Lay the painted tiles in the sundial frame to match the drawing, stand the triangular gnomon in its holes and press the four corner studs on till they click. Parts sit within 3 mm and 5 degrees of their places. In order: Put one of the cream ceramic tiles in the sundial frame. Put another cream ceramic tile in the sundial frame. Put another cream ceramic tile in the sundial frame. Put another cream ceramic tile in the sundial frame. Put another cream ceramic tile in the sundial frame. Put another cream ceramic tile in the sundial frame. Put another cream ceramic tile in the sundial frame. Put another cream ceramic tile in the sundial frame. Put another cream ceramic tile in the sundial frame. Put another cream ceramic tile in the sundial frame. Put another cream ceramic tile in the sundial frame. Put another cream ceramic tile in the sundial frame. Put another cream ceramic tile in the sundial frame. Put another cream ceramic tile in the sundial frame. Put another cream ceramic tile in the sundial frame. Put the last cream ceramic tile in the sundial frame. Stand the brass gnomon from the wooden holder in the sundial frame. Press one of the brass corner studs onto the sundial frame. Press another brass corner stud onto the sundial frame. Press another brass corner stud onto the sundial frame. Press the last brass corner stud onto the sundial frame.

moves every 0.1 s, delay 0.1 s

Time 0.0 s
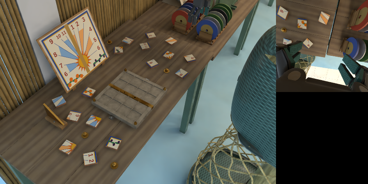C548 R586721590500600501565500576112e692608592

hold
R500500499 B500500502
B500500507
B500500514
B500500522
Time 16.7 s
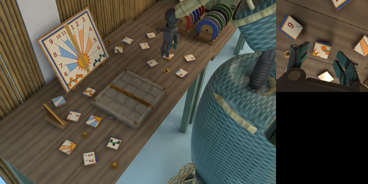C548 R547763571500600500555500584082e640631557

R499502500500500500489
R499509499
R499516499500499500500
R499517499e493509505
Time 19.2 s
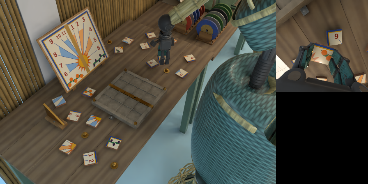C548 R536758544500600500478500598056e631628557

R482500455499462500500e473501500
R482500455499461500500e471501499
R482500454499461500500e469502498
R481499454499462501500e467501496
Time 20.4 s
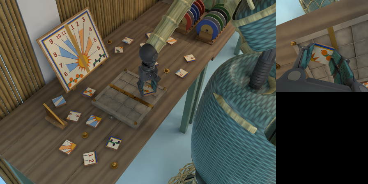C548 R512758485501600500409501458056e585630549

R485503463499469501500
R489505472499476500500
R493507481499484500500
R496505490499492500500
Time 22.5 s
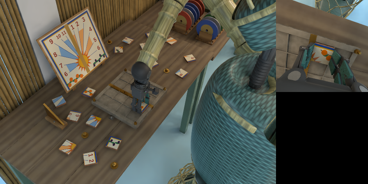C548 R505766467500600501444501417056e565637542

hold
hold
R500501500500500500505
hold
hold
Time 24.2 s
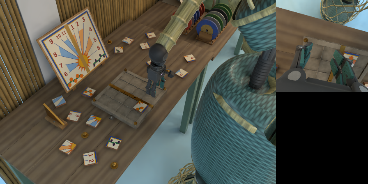C548 R525758490499600500439500420066e600633556

R535500539e560507511
R535500540500502500500e561508507
R535501540501503500500e562509504
R536501540501503499500e562513502
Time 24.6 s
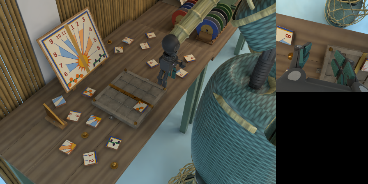C548 R541758507499600500437500423071e628636561

R536503539501503499500e560516499
R533507537501503499500e555518498
R531512534501502499500
R523515527501502499500
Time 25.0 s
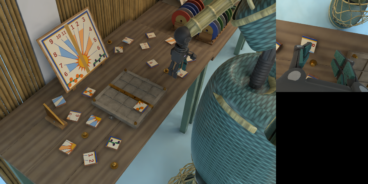C548 R556760524499600500433500426071e655644561

R514517517
R506513507
R501506502
R500501500
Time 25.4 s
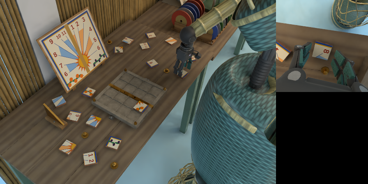C548 R563766533500600501432500427071e664649560

hold
hold
R500508499500499500500e499506503
R501516498500498500490
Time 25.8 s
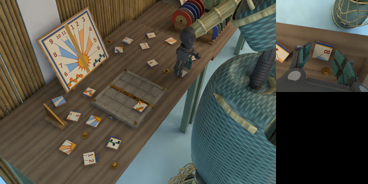C548 R563767533500600501432501427071e664649560

R501513499
R500505500
hold
R500500499
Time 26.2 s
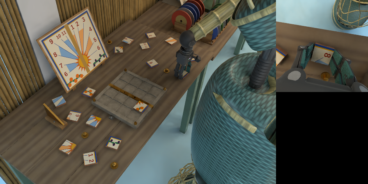C548 R564772533500600501433501426061e662652562

R500500500500500500492
hold
hold
hold
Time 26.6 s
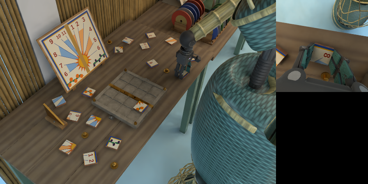C548 R564772533500600501433501426056e662652562

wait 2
R499494499
R498487498
R493478495500503500500
R485473490500507500500e490485497
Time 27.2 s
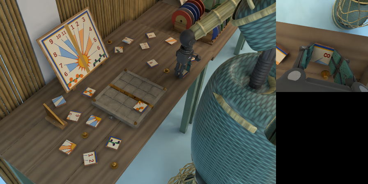C548 R563769532500600501433501426056e663650561

R472476482500512500500e468481500
R462483475500516500500e449477502
R457490472500518500500e440479502
R456495471499519500500e438483500
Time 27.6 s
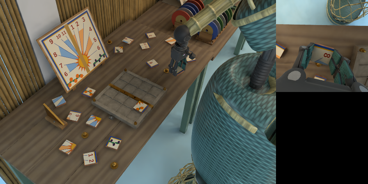C548 R553759525500600501421501438056e650642561

R458498472499519500500e438487498
R457499472500519501500e439489495
R456500472500519501500e441491493
R457500472500519501500e443494490
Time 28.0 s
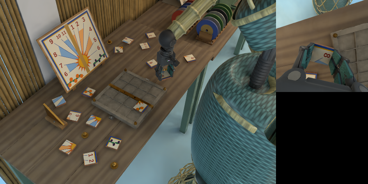C548 R534758513500600501407501463056e622635560

R457500472500519501500e445494488
R457500472499519501500e446496485
R456500472499519501500e448496483
R456500472500519501500e449498481
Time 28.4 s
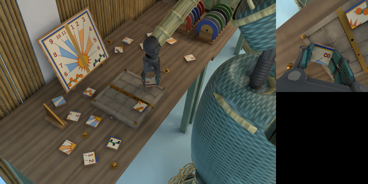C548 R515758500501600501400501491056e597632554

R456500472500519501500e451499480
R457500472500519501500e454499478
R457500472500519501500e455500476
R457501472500518500500e456501475
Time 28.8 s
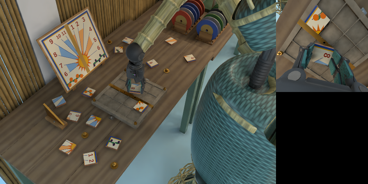C548 R496758488500600501402500520056e575631545

R458501473500518500500e459502475
R460503473500518501500e461504475
R466506477500515501500
R474509483500512501500
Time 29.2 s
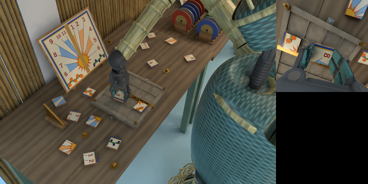C548 R478759476501600501412500547056e556632534

R486511492
R496510498
R500506500
hold
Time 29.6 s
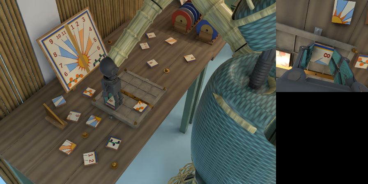C548 R471763471501600501417500556056e548634528

R500500500
hold
hold
R500502499
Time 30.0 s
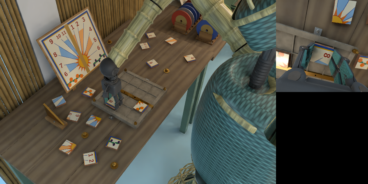C548 R470764471500600501417500556056e548635528

R500505498
R500505499
R500504500
R500502500499501500500
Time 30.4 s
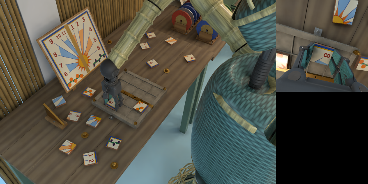C548 R470765471500600501417499556056e547635528

hold
R500500500500500500500
hold
R500501500500500500505
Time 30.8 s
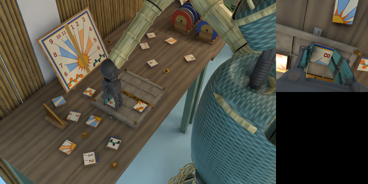C548 R470766471500600501417500556056e547636528

hold
hold
hold
R500498499e501502501
R500493499e503499502
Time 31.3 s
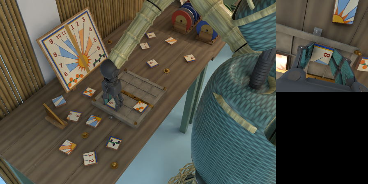C548 R470766471500600500417500556061e547636528

R499488499500499500500e504495500
R491483497501496500500e500495497
R480483493501491500500
R469487490501487500500
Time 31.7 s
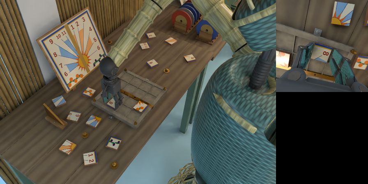C548 R469761470500600501416499554061e548635528

R463493487501484501503
R461497487502482501500e477516486
R460499487502482501500e476520486
R461501490501482501500
